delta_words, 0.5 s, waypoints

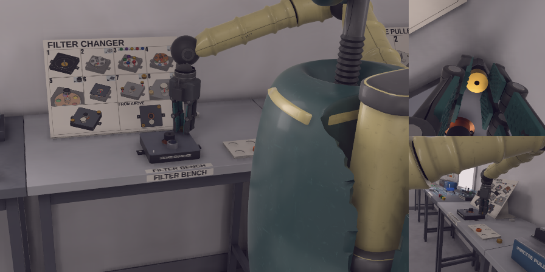R -34 665 1556, 0 100 0, 89 0 -46, 22. Base. Camera 717, 2 41 91, 100 -4 0

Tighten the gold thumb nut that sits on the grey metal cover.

R up 1 ccw 32 open 15 B500500500
